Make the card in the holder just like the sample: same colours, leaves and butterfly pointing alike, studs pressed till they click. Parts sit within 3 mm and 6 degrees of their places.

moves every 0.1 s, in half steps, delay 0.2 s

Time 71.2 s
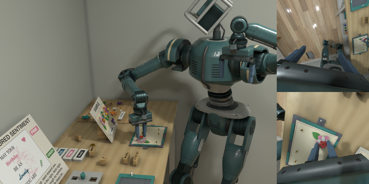C519 R499688622500600500410500457026e480631696 L594597559500600500423500564110e661571543

R500502500501500502507
hold
hold
hold
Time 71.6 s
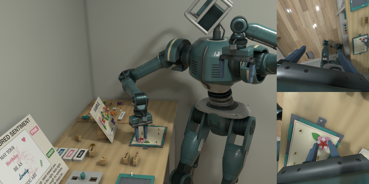C519 R499690622500600500410500457035e480631696 L594597559500600500423500564110e661571543

hold
R500484500
R499468504499500498492
R489458526499508498500
R478460554500516500500
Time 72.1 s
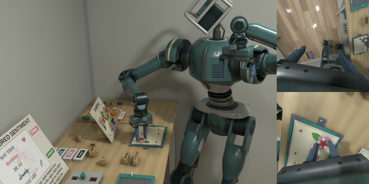C519 R499689622500600500410500457033e480631696 L594597559500600500423500564110e661571543

R467474580500520500500
R461488595500520500500
R457496602500520500500
R460498604500520500500
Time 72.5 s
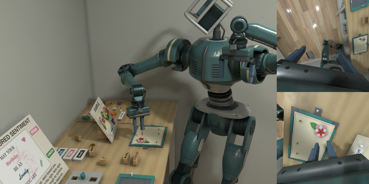C519 R495682630500600500407500463025e479624707 L594597559500600500423500564110e661571543

R460498604500520500500
R458498604500522500500
R457498602500522500500
R457500602500520500500
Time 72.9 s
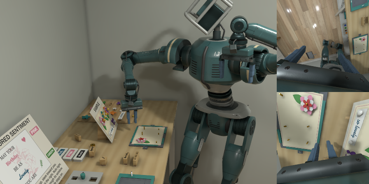C519 R485681654500600499402500480025e483607728 L594597559500600500423500564110e661571543

R455500601500520500500
R453498601500520500500
R453498601500520500500
R452498600500520500500
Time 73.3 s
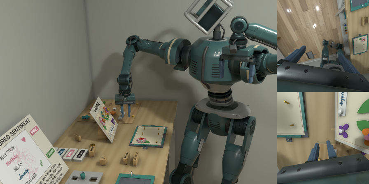C519 R476681676500600500400500495025e492587739 L594597559500600500423500564110e661571543

R450498600501520502500e530466516
R450498598501520502500
R448498599500522500500
R449498596502520499500
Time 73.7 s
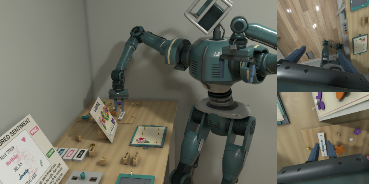C519 R466681697500600499400500509025e499576743 L594597559500600500423500564110e661571543

R447498597502520501500
R447500597500520500500
R447500595500520500500
R446500593500520500500
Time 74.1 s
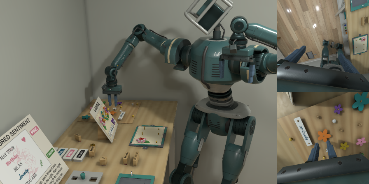C519 R456681715500600500403500523025e502574745 L594597559500600500423500564110e661571543

R447500595501520502500
R448502592501520502500
R455510580502520501500
R462520563502520501500
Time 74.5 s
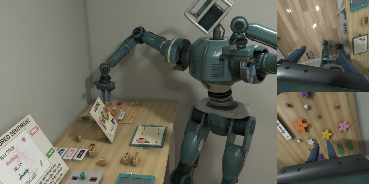C519 R444681735500600499407501537025e500578745 L594597559500600500423500564110e661571543

R476528540501514502500
R489532520500508500500
R496522507502504499500
hold
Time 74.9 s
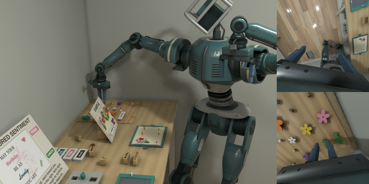C519 R434686751500600499414500551025e496586743 L594597559500600500423500564110e661571543

hold
hold
R501514498
R501524496500498500500
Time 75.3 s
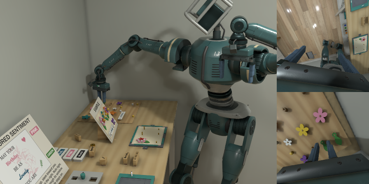C519 R434688752500600500415500553025e494589741 L594597559500600500423500564110e661571543

R501524496
R499514498
hold
R500502500
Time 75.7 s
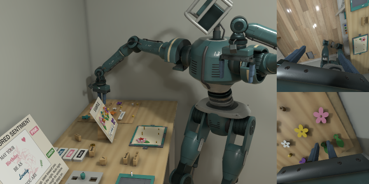C519 R434692751500600500415500552025e493591741 L594597559500600500423500564110e661571543

R500500500500500500485
R500502500
hold
hold
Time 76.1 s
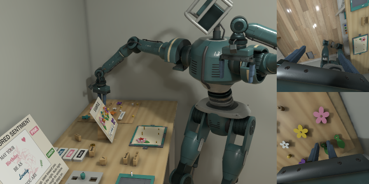C519 R434693751500600500415500552025e493591740 L594597559500600500423500564110e661571543

hold
hold
R500484500
R503466497500502500500
R513450481500510500500
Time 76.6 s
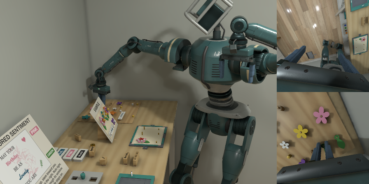C519 R434693751500600500415500552013e493591740 L594597559500600500423500564110e661571543

R524446460498518501500e533448521
R537462435498524501500e532450518
R546482416500526500500e526456509
R551496406499526498500
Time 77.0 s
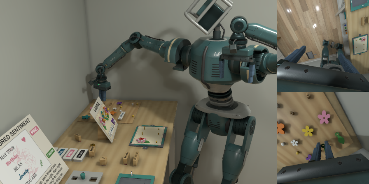C519 R436684747500600500418500558013e497583744 L594597559500600500423500564110e661571543

R551500404498524499500
R551502406498524501500
R551502406498526501500
R551502406499526498500e496490493
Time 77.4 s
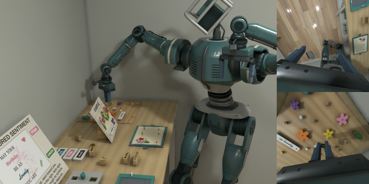C519 R447681728500600500430500571013e501575744 L594597559500600500423500564110e661571543

R553502403499526498500e492500494
R551502406498526501500
R553502405498526501500
R551502406499526498500
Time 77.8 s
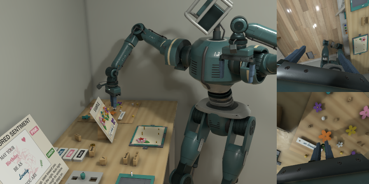C519 R459681708500600500444500583013e500572742 L594597559500600500423500564110e661571543

R552502408499526498500
R553502405500526500500
R553502405500526500500
R553502405500526500500
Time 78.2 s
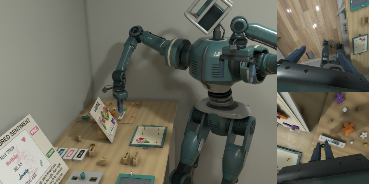C519 R470681689500600500461500592013e496577740 L594597559500600500423500564110e661571543

R553502405500526500500
R552502408500524500500
R553504405499524498500
R554504407500526500500e472608440
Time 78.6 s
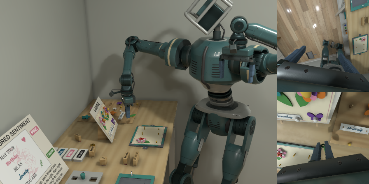C519 R481681669500600501479499598013e489592736 L594597559500600500423500564110e661571543

R551504410500526500500
R545508420500524500500
R539514434500524500500
R525522457498518501500
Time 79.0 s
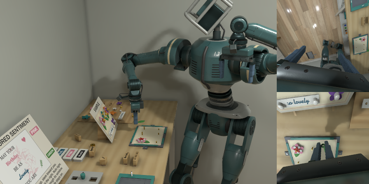C519 R493681649500600500497500600013e483615723 L594597559500600500423500564110e661571543

R514526475498510501500
R506518492500504500500
hold
R500502500
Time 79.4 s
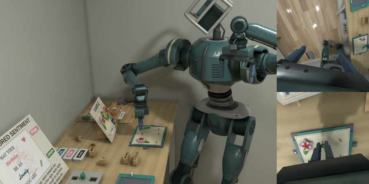C519 R498685639500600500510500599013e482627713 L594597559500600500423500564110e661571543

hold
hold
R498504501
R498510499
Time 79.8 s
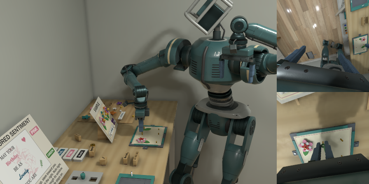C519 R499686639500600500511500599013e482628713 L594597559500600500423500564110e661571543

R498518499
R500520500
R500520500
R500520500
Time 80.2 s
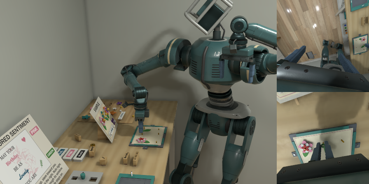C519 R498688639500600500511500599013e483628712 L594597559500600500423500564110e661571543

R500516500
R500508500500500500510
R500502500500500500508
hold
